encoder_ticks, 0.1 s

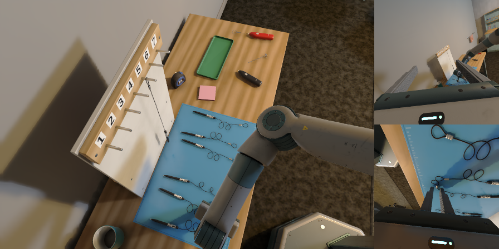R joints 36 53 -61 93 -122 103 -3, 432 -476 21, -37 -29 -88, 63 -78 0, 20. L joints 61 34 -18 100 -63 71 -45, 608 107 662, 6 -100 -7, -96 -4 -27, 128. Torso joints 817. Camera 551 -406 929, -12 -42 -90, -93 37 -5
2461,2655,1349,3110,657,3221,2017,20,2743,2432,1838,3190,1331,2853,1541,128,817

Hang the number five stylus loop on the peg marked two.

2458,2653,1347,3105,653,3214,2015,20,2743,2432,1838,3190,1332,2853,1541,128,817
